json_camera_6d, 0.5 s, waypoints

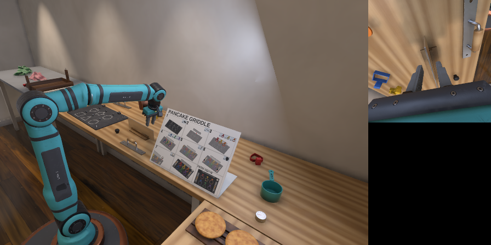R -206 4 1308, -25 76 60, -70 29 -65, 30. Base. Camera 695, 3 -90 -43
{"arm": {"position": [-0.206, 0.004, 1.308], "rotation": [0.670, 0.585, -0.457, -0.699, 0.291, -0.653], "gripper": 0.030}, "base": [0.000, 0.000, 0.000]}

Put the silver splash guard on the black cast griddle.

{"arm": {"position": [-0.285, 0.022, 1.402], "rotation": [0.667, 0.585, -0.462, -0.705, 0.295, -0.645], "gripper": 0.030}, "base": [0.000, 0.000, 0.000]}
